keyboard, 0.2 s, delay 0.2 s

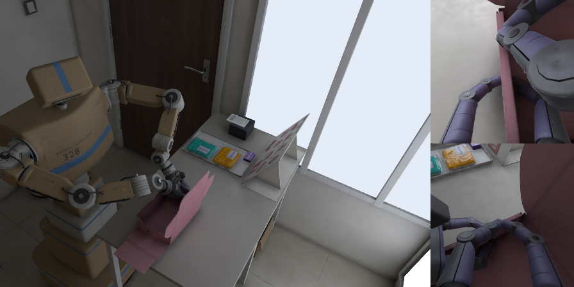R 10 1205 1005, 66 65 39, 51 0 -86, 0, tips 0 -5 145, 0 4 145. L -7 1277 1029, 55 73 -40, -56 -3 -83, 3, tips 0 13 144, 0 -6 145. Base. Camera 1297, 7 66 74, 100 -10 0

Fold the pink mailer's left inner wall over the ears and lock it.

R> a2 f3 w1 q1 L> f3 l1 x3 thumb 0 1 0 index 0 -1 1
